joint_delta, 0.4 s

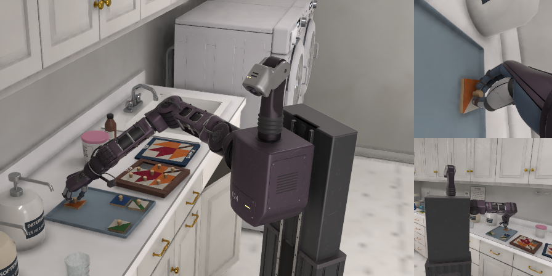R joints 32 90 -65 86 45 -23 25, 409 -582 885, 1 -43 -90, 100 2 0, 15, tips 13 26 105, 20 53 106, 6 54 105, -8 34 55, -18 33 50. Torso joints 697. Base. Camera 879 1100 1865, -46 -79 -40, -87 49 4

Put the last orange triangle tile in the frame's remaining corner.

R500498500496502502497485t500505500i500492500m500493500r500499500l501500500 B500500500
